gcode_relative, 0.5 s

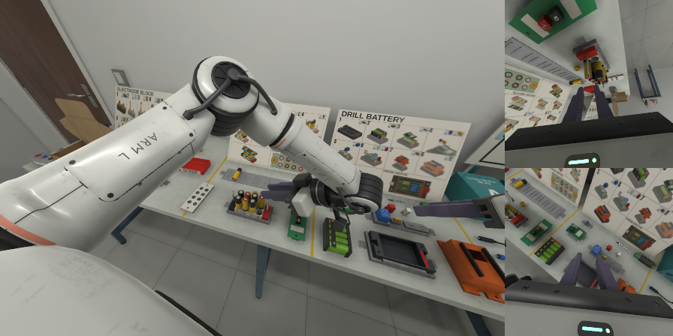R 557 -226 182, 45 36 -82, 63 -77 0, 36. L 485 155 125, 20 79 -58, -98 21 -4, 25. Base. Head 27 40. Camera 146 39 516, 68 35 -64, 46 -89 0

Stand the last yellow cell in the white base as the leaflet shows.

T2 G91 G1 X21.2 Y48.9 Z10.8 A-18.7 B-25.4 C13.8 S29.8
